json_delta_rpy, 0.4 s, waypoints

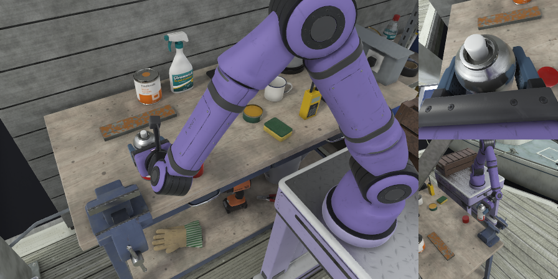R 697 -445 1135, 1 -94 -33, -100 -1 0, 66. Camera 831 146 1737, -35 -62 -70, -87 49 0

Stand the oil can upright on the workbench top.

{"arm": {"position": {"x": -48.3, "y": -28.0, "z": -64.5}, "rotation": {"roll": 0.0, "pitch": 0.1, "yaw": -0.1}, "grip": 0.59}}
